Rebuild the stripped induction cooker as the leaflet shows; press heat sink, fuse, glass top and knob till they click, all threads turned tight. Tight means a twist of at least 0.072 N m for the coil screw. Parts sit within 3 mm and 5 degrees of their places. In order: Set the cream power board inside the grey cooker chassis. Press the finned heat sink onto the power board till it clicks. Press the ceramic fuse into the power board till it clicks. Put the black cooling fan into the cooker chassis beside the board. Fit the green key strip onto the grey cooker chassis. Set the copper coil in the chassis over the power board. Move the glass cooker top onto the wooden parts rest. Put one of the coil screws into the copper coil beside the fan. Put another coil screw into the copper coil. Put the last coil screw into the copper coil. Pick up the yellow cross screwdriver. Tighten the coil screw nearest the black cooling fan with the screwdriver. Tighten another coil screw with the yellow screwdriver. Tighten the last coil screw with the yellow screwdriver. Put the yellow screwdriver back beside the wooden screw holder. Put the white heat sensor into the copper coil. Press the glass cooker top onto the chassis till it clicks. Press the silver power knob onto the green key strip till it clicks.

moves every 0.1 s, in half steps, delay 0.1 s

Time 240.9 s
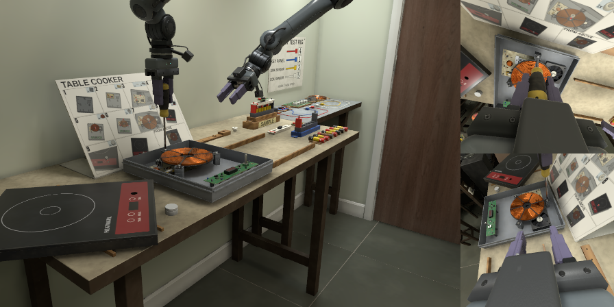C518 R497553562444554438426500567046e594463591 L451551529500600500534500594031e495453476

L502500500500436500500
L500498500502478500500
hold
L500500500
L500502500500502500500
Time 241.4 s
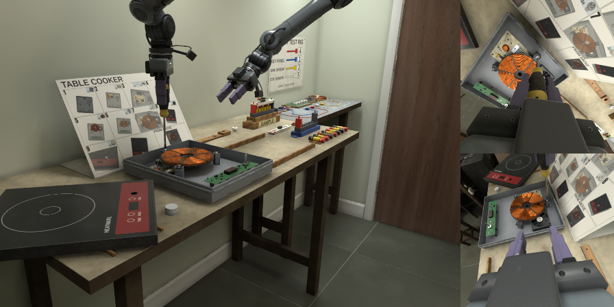C518 R497553561444554438426500567046e594463591 L451551529500600501506499600031e496455475

L500506500500508500500
L500510502500522500500
L500508502500560500500
L502506500500596500500
L502504498500610500500
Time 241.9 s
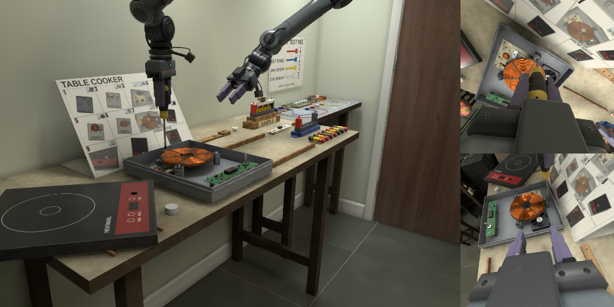C518 R497553562443554438426500567046e594463591 L451552529501600500548500588031e495453478

L502504498500614500500
L500504498500616500500
L500504498500616502500
L500504498500614502500
L500504498500614502500
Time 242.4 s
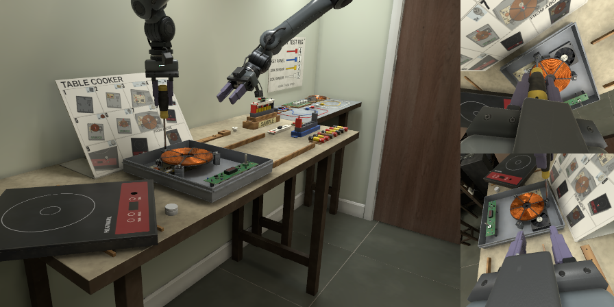C518 R497553562444554438426500567046e594463591 L451552529501600500600499508031e494450480

L500504500500616502500
L500504500500616502500
L500504500500614502500
L498504500500614502500
L498504500500614502500
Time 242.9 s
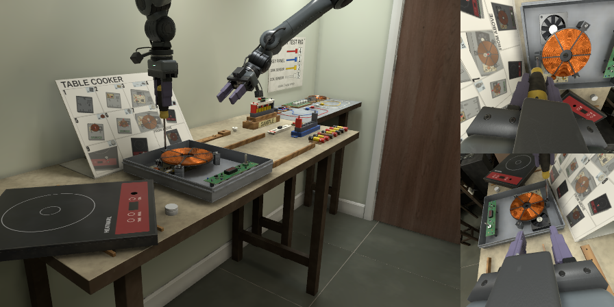C518 R497553562444554438426500567046e594463591 L451552529501600500553499415031e493447482

L500504500500616502500
L498504500502616502500e488484498
L498504500502614502500
L500504500502614502500
L500504502500614502500
